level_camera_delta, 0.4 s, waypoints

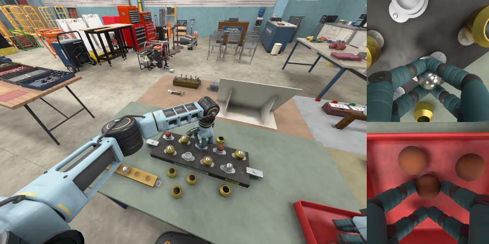R 530 545 32, 0 100 0, -97 0 22, 25, tips 19 -20 130, 19 21 131, -19 6 126, -19 -6 126. L 93 504 378, 0 100 0, -48 0 88, 0, tips 20 4 128, 19 -7 129, -19 -6 129, -19 10 129. Base. Camera 1420, 0 69 72, 100 0 0

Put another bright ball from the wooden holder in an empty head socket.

R499502500500500500499t500498500i500501500m500502500r500499500 L499501500500500500500t499507500i500499498m500498498r500499497 B500500500
